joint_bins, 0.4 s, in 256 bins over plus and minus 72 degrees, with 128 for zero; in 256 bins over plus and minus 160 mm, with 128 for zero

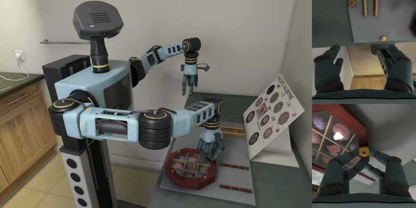R joints 89 -1 -99 71 -93 84 -151, 480 58 63, 5 -7 -100, 73 69 -1, 19, tips 18 -17 131, 19 18 131, -19 6 127, -19 -6 127. L joints 108 94 -85 130 -76 108 -52, 322 360 224, 0 0 -100, 0 -100 0, 106, tips 19 61 131, 19 -61 131, -19 -61 131, -19 61 131. Torso joints 692. Base. Camera 544 -682 662, -33 83 -44, 94 35 -4

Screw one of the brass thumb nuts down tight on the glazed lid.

127 128 130 127 132 133 208 9 129 129 128 128 128 128 128 127 128 128 128 129 128 128 128 128 128 128 128 242 128 128 128 128 128 128 128 128 128 128 128 128 128 128 128 128
